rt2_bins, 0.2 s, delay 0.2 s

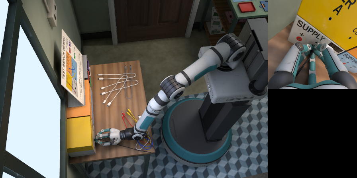R 798 230 818, 97 -4 -26, -12 -95 -30, 8, tips 0 -12 146, 10 -3 146, 6 9 145, -7 11 146, -12 -5 147. Base. Camera 628 781 2360, -5 -49 -87, -99 11 0

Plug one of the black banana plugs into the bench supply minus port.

0 128 128 128 128 128 128 206 128 128 128 127 129 128 128 128 128 128 129 128 127 128 128 128 128 128
